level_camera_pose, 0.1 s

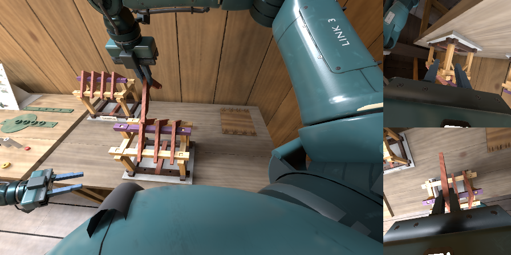R -145 205 389, 3 96 26, 100 -1 -9, 11. L -421 486 171, 83 41 39, -42 0 91, 38. Base. Head -25 48. Camera 618, 0 74 67, 100 0 0
R464551347503596526600499491011 L395622293583541539458500591038 B500500500 E500500

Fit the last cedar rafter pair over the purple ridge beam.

R453554341503596526600499491000
